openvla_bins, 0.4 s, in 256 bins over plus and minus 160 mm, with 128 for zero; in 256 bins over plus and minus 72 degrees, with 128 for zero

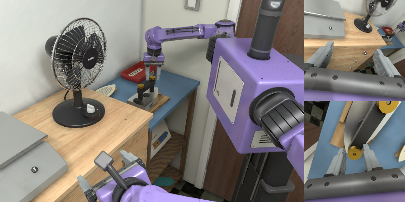R 3 -118 1415, -5 85 52, -99 3 -15, 42. L -101 149 619, -48 -14 86, 81 -44 38, 94. Base. Camera 775, 5 -85 -52

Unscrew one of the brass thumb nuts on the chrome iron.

128 128 128 128 123 125 0 128 128 128 128 128 128 255 128 128 128
